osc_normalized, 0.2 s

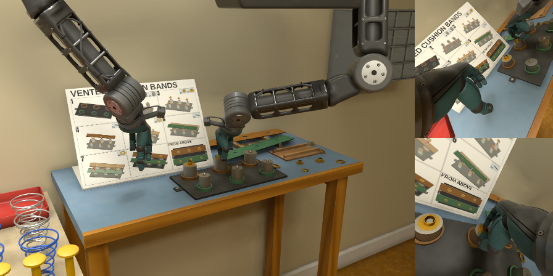R 208 70 47, 6 1 -100, 98 -21 6, 5, tips 17 32 106, 18 61 108, 7 43 70, -10 40 63. L 112 332 110, -1 -1 -100, -94 34 0, 51, tips 15 -14 125, 24 -80 125, 7 -80 125, -10 -40 66. Base. Camera -888 511 500, 89 -32 -31, -34 -94 0

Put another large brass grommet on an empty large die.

[0.000, 0.000, 0.000, 0.000, 0.000, 0.000, 0.73, 0.000, -0.029, 0.007, -0.003, 0.027, 0.000, 0.000, 0.000, 0.000, 0.000, 0.000, 0.000, 0.000, 0.000, 0.000, 0.000, 0.000, 0.000, -0.06, 0.000, 0.000, 0.000, 0.000, 0.000, 0.000, 0.000, 0.000, 0.000, 0.000, 0.000, 0.000, 0.000, 0.000, 0.000]
